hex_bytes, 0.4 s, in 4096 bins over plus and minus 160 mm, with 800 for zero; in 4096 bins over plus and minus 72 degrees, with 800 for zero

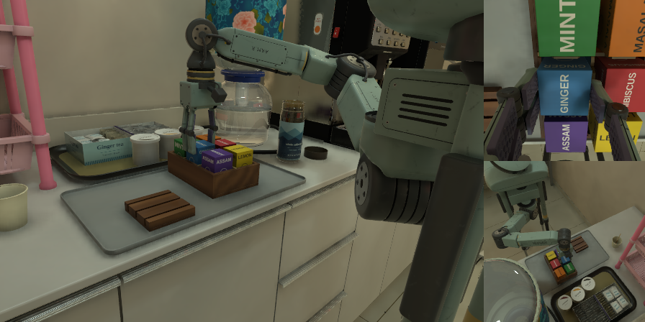R -91 216 747, 0 100 0, 76 -1 65, 51. Base. Camera 320, 2 33 95, 100 -5 0

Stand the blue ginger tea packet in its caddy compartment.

80280883B80080080096C800800800
